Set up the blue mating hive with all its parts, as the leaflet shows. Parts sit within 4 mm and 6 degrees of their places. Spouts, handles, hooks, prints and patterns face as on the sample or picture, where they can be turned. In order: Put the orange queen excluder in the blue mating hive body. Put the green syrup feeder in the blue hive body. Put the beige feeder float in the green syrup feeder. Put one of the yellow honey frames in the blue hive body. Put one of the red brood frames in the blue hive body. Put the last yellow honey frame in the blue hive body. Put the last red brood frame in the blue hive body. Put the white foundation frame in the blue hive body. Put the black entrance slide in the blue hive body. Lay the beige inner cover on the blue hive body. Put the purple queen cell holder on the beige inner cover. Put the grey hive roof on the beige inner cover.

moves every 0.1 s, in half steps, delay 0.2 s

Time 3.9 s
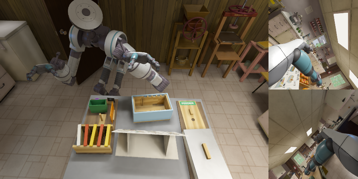C547 R359648419554490416419465452119t521486652i530630654m506630655e325762531 L512613396510489401400499491119t521513652i530370654m506370654e554704458

hold
R500496500e512500498 L500496500e486510493
R501486502e536500493 L501488502e458528478
R501476502e553494489 L501478502e436536468
R500466500e555484490 L500466500e423528465
R500456500e552472490 L500456500e419516466
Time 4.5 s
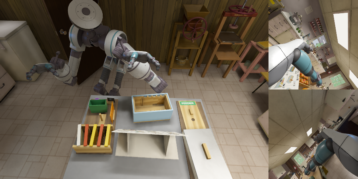C547 R359646420554490416420465452119t521486652i530630654m506630655e328762530 L512611396509489401400499491119t521513652i530370654m506370654e550707456

R498448501e550464484 L498448501e416504466
R500444500e544460481 L498444501e416494463
R500448500500500500500e537460485 L498446501497500500500e426486471
R500456500e527462495 L500456500e442486484
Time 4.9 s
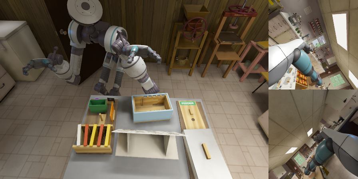C547 R359634420554490417420465452119t521486652i530630654m506630655e341754526 L512599396509489401400499491119t521513652i530370654m506370654e529709446

R500460500e523464499 L499462498e447484490
R500456500e523462496 L500458500e446480488
R500454500e525460495 L501454502e442476487
R500458500e521460500 L501458502e447476493
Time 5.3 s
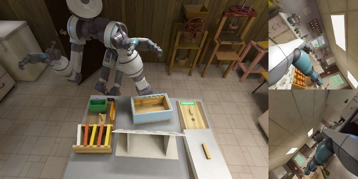C547 R359626420554490417420465452119t521486652i530630654m506630655e346748525 L512591396509488401400499491119t521513652i530370654m506370654e520706443

R500458500498500501500e520460502 L499460498e446474496
R500456500e521458500 L499458498e445472494
R500456500e521458500 L498456501498500501500e441470495
R500458500e521456503 L500458503e441470498
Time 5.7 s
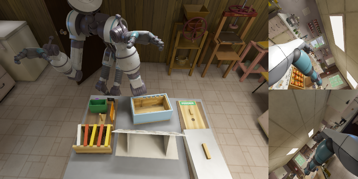C547 R359616420554490417420464452119t521486652i530630654m506630655e350739524 L512581396509488401400499491119t521513652i530370654m506370654e508701441

R498458501e521456503 L500458500e438470501
R498456501e523454502 L500458500e433468502
R500456500e524454503 L500458500e427466504
R502460499e525454508 L500458500e421466509
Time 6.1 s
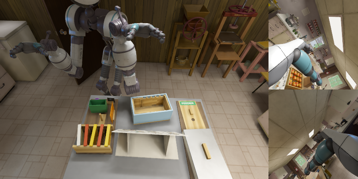C547 R359605420554490417420464452119t521486652i530630654m506630655e356727525 L512571397509488401400498491119t521513652i530370654m506370654e492692440

R500466500e527456514 L499464498e414468516
R499476498502502499500e529460522 L497474497500498500500e413474527
R499488498e529470522 L496486495502498499500e412482530
R499500498502500499500e526486512 L497496497e419490519
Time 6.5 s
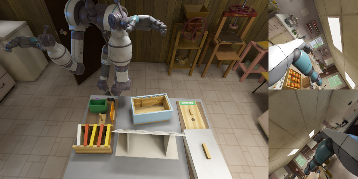C547 R359598420554490416420464452119t521486652i530630654m506630655e361717528 L512563396509488401400498491119t521513652i530370654m506370654e474685443

R497508497e515500503 L499504496e448498507
Re505500493 L500502497500500500500
hold
hold
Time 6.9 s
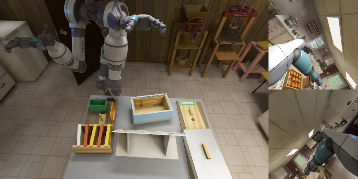C547 R359599419554490416419465452119t521486652i530630654m506630655e365716530 L512563396509489401400499491119t521514652i530370654m506370654e463684445

R501496502
B500501501
B500504503
B499508506
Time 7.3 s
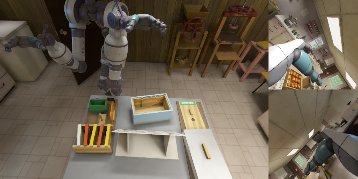C547 R359599419554490416419465452119t521486652i530630654m506630655e365716529 L512563396509489401400499491119t521514652i530370654m506370654e463684445

B499513509
B499516512
B498519514
B498522516
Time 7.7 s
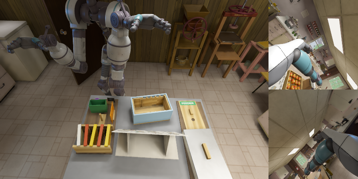C547 R365599416556490418420465450119t521486652i530630654m506630655e368716527 L519563396511489401401499489119t521514652i530370654m506370654e468684444

B498526519
B497528521
B497531523
B497533524
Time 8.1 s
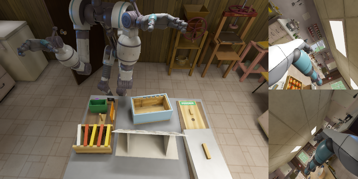C547 R386599409560490421423465446119t521486652i530630654m506630655e383716519 L540563398517489402402499483119t521514652i530370654m506370654e488684443

B496535526
B496536527
B496538528
B496539528
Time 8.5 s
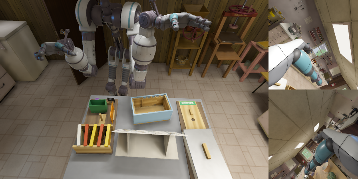C547 R409599402566490425427465441119t521486652i530630654m506630655e397716513 L564563401524489403403499476119t521514652i530370654m506370654e505684443

B496539529
B496539529
L498498501 B496539529
B496539528
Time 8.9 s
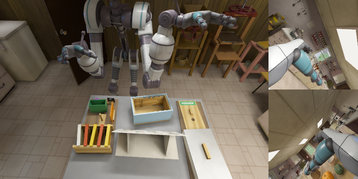C547 R440598396572490431433465435119t521486652i530630654m506630655e417716505 L594563408532489406405499468119t521514652i530370654m506370654e532684444

B496538528
B496536527
B497534526
B497533524
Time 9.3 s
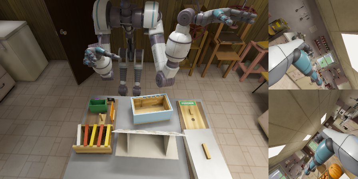C547 R470598392577490437438465430119t521486652i530630654m506630655e439716499 L623563417540489409408499460119t521514652i530370654m506370654e558684448

B497531522
B497528521
B498525519
B498522516
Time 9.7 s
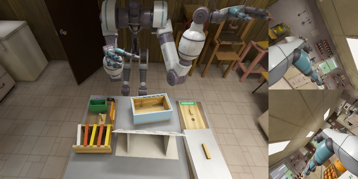C547 R499598391582490443444465425119t521486652i530630654m506630655e462716495 L649563428547489412412499453119t521514652i530370654m506370654e585684454

B498519514
B499515511
B499512509
B499508506
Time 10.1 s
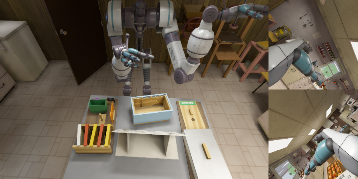C547 R513598391584490447447465423119t521486652i530630654m506630655e471716494 L662563434550489414414499450119t521514652i530370654m506370654e595684458

B500504503
hold
hold
hold
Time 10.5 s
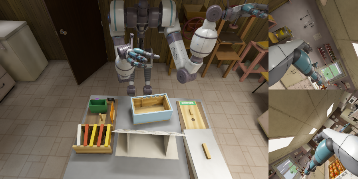C547 R519598392585490448448465422119t521486652i530630654m506630655e476716493 L667563437551489415414499449119t521514652i530370654m506370654e601684460

hold
hold
hold
hold
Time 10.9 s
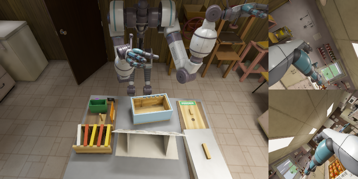C547 R518598391585490448448465422119t521486652i530630654m506630655e476716493 L666563437551489415414499448119t521514652i530370654m506370654e601684459

hold
R496504501500498503500t500501501i500499501m500498500e472502498 L496508495503502497500t500499500i500501500m500502500
R491510502498498507500t500505501i500495501m500495500e442504497 L492516488509502495500t500495501i500505501m500505500
R483518501495496510500t500508501i500492501m500492500e421504499 L485530479517504489500t500492501i500508501m500508500
R479522502495492512500t500510501i500491500m500490500 L477542470523508483500t500490501i500509501m500510500
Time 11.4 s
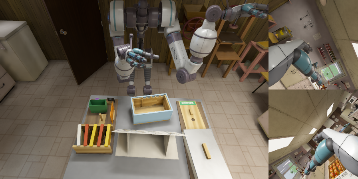C547 R518599391585491449449464422119t521487652i530628654m506629654e470716493 L666564436550490414414501449119t521512652i530372654m506371654e601686461

R476528502496490517500t500511501i500495499m500489500 L475552461529510481500t500490500i500510500m500511500
R471528503493490519500i500497498m500489500 L475552461531510481500t500490500i500510500m500511500e522548563
R470534502491490521500i500496499m500489500 L475554461531510481500t500490500i500510500m500511500e527544566
R470536505491488523500t500502498i500493499m500490500 L473552462530510480500t500489500i500510500m500510500e530538564
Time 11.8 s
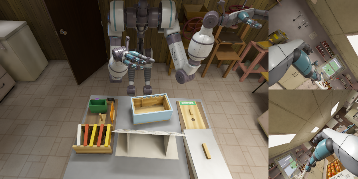C547 R514604392588497453456457421099t521498655i530616656m506618654e455716493 L662572430546498411413517454099t522502653i530383655m506382654e603694469

R470536505491488523500t500506499i500491500m500490500 L475552461532510478500t500489500i500510500m500510500e530534561
R469532503491488523500t500509500i500490500m500490500 L475550461532512478500t500489500i500510500m500511500e535526557
R470532502491488523500t500510500i500490500m500489500 L476550463531512481500t500490500i500510500m500511500e535518554
R473532502492488525500t500511500i500490500m500489500 L476550463531510481500t500491500i500511500m500511500e537514550
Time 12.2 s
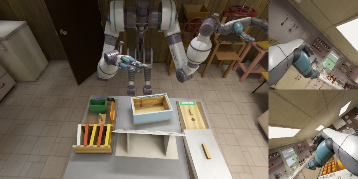C547 R507613393591511460472445421079t521506653i530607655m506603655e419709496 L656585420540515410415542469069t522487653i530398655m506397654e611704486

R473530502491488523500t500510500i500489500m500489500 L475548464532510478500t500491500i500511500m500511500
R473530502491488523500t500510500i500489500m500489500 L475548461533512480500t500491500i500506500m500505500
R474530504491488523500t500510500i500489500m500489500 L476546463531512481500t500492500i500506500m500505500
R476528502492488525500t500510500i500489500m500495500 L476546463530510480500t500499499i500504499m500502499
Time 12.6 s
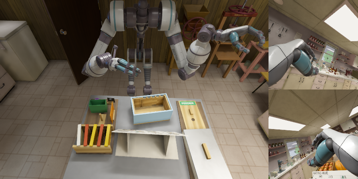C547 R502619394591523466487437424055t521517653i530595655m506590655e398698498 L651595413538529412420558484046t522476653i530410655m506410655e616706494

R477530504492488525500t500510500i500489500m500495500 L473550462532510478500t501490498i500512498m500507499e543494535
R476528502492488525500t500511500i500494500m500496500 L475550464533512480500t500499500i500501500m500502500e547488531
R476528502492488525500t500502499i500497499m500498499 L474550467531514481500t500497500i500502500e543488529
R476528502491488523500t501512497i500491497m500494498 L473550468530516480500t499502501i500496501e540488529
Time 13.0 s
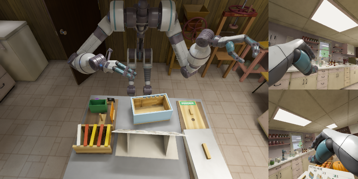C547 R496627395588538473508431428028t521531654i530579655m506580655e370670500 L645608404537545419431572508027t522467652i530420654m506417654e627705503

R476528502491488523500t500502500i500499500m500499500 L474552472530516480500e541486530
R479528502492488525500t500502501 L475554474529518481500e544484531
R481526503492488525500t500500501i500501500m500500501 L475552479527520482500i500499500e544482533
R483528504491488523500t501512497i500493498m500496499 L475552482527520482500e544480533
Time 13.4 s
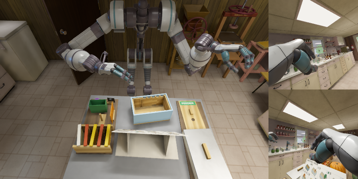C547 R491633395583550476524429434015t522539652i530573653m506575653e363658502 L640618398537556426442576529030t522468653i530417655m506416654e633703508

R481526506491488523500t500501500i500501500m500501500 L476550487526522481500
R478528505492488525500e494490500 L474552491526524481500
R480528504492488525500 L475552495524526482500
R479528502492488525500i500502501 L476550497524526485500
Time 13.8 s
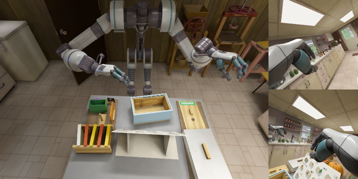C547 R487640396575562479541430441009t522544652i530572653m506574654e363659502 L635630394535565433459575551031t521468653i530416655m506416654e642698515

R479528502492488525500 L479550500524528485500
R480528504492490525500 L479548502522528486500
R481528506492490525500 L478548508522530486500
R480528504491488523500 L479544510522530486500
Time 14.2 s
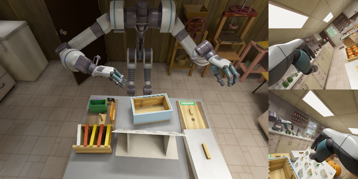C547 R481646397565574481558436450018t521539653i530577655m506577654e362657502 L629641394533573439480568570031t521468653i530416655m506416654e652692523

R479528502491488523500 L481544511521530488500
R480532504494488524500 L480544514519532489500
R480530504492488525500 L482542516519532489500
R478530505492488525500 L483540517519532489500
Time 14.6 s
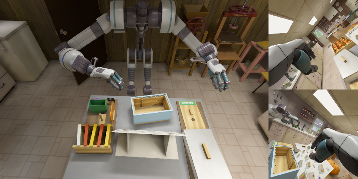C547 R476654398551583480574445461018t521539653i530577655m506577654e362655501 L624653396528580446506555584031t521468653i530416655m506416654e664681533

R478532505492490525500 L483540520521532490500
R478534505492490525500 L484540521521534490500
R478534505492488525500 L484538524519534492500
R478534505492488525500 L484538524519534492500
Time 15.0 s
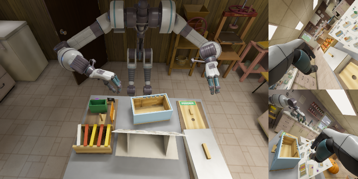C547 R471660399539589479584456470018t521539653i530577655m506577654e361653500 L620661400524584452527542587031t521468653i530416655m506416654e671671538

R477534507491488523500e494484500 L484538524520534493500
R475534505491490523500 L485536526520534493500
R475538505492490525500 L485536526518534493500
R475540505492488525500 L485538526518534493500
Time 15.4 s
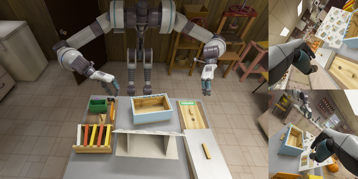C547 R466667400525594475593470480018t521539653i530577655m506577654e360651500 L616670405519589459550527582031t521468653i530416655m506416654e679656542

R475544508492488525500 L482540525520534493500
R474548506492490522500 L481540527520534493500
R478552505493492519500 L481542527519534492500
R481554506496492517500 L481548527518532493500
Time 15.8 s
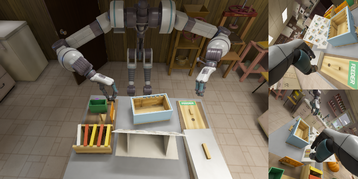C547 R459678401509595470599488491018t521539653i530577655m506577654e359649502 L612680412515594468573511568031t521468653i530416655m506416654e684640540

R485552504496494514500 L484560521516526494500
R491546502496496508500 L487570519512520495500
R497536503498498504500 L493558511507512496500
R498524501 L497538503
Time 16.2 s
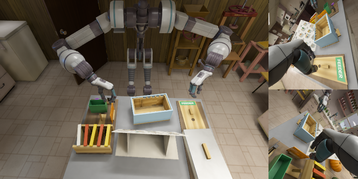C547 R455689402500594466600498496018t521539653i530577655m506577654e359651503 L609691417514596477586500551031t521468653i530416655m506416654e683644537

R498512501 L500518500
hold
hold
hold
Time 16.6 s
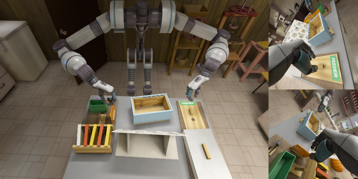C547 R454693402499594466600500497018t521539653i530577655m506577654e359652504 L608699418514597478588498548031t521468653i530416655m506416654e682647536

Re497492497
Re493476495
Re489464493
Re489460493
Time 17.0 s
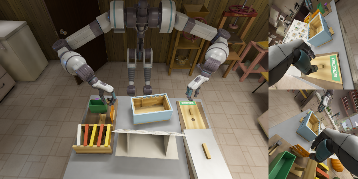C547 R454693402499594466600499497018t521539653i530577655m506577654e359651504 L608699418514597478588498548031t521468653i530416655m506416654e682647536

R500502500e491460492
Re492460494
Re492464494
R500500500e492466494
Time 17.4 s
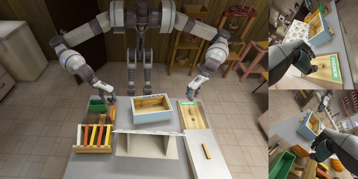C547 R454693402499594466600500497018t521539653i530577655m506577654e356643503 L608699418515596478588498548031t521468653i530416655m506416654e682647536

R500500500500500500500e493468495
Re495466494
Re496466493
Re496468493
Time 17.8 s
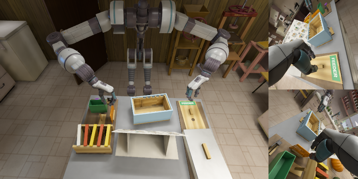C547 R454693402499594466600500497018t521539653i530577655m506577654e355636501 L608699418515596478588498548031t521468653i530416655m506416654e682647536

Re498468494
R500500500e498470494
Re498470494
Re498472494
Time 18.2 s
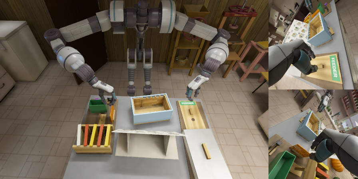C547 R454693402499594466600500497018t521539653i530577655m506577654e354629500 L608699418514597478588498548031t521468653i530416655m506416654e682647536

Re499470493
Re499470493
Re499472496
Re500474494
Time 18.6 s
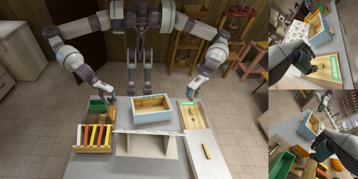C547 R454693402499594466600500497018t521539653i530577655m506577654e353621498 L608699418515596478588498548031t521468653i530416655m506416654e682647536

Re500470494
Re502470490
Re500470494
Re502472493
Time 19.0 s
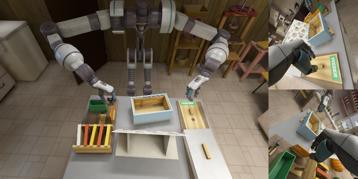C547 R454693402499594466600499497018t521539653i530577655m506577654e354616497 L608699418514597478588498548031t521468653i530416655m506416654e682647536

hold
hold
hold
hold
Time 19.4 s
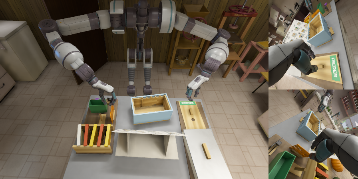C547 R454693402499594466600499497018t522539653i530577655m506577654e354611496 L608699418514597478588498548031t521468653i530416655m506416654e682647536

hold
R504510499
R509522498500498503500
R513536497
R516542494500498500500e512508477
R515546496500498500500e512508477
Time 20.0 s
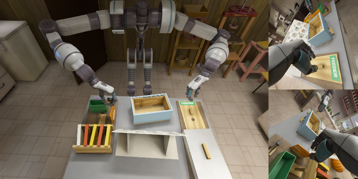C547 R455695402499594466600500497018t522539653i530577655m506577654e355612495 L608699418515596478588498548031t521468653i530416655m506416654e682647536

R510540497
R506538500
R503530500
R500526500
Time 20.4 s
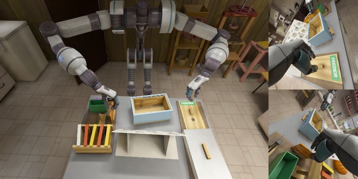C547 R458706401499594466600501499018t522539653i530577655m506577654e357615490 L608699418514597478588498548031t521468653i530416655m506416654e682647536

R500522500
R500512500
hold
hold
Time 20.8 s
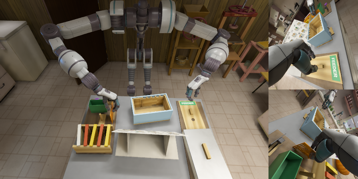C547 R458710401499594466600501498018t521539653i530577655m506577654e358616489 L608699418514596478588498548031t521468653i530416655m506416654e682647536

hold
Rt500506500i501496500m500495500
Rt501509499i501492498
Rt501509499i500491498m500495500
Rt502510498i499491497m500494499
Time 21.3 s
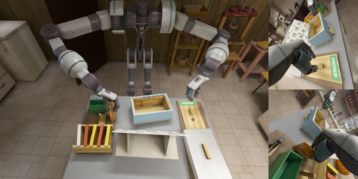C547 R458711401499594466600501499016t522540653i530576655m506576654e358616489 L608699418514597478588498548031t521468653i530416655m506416654e682647536

Rt501508498i499492497m500493498
Rt501511497i500491496
Rt501512496m500493497
Rt501513496m500492497
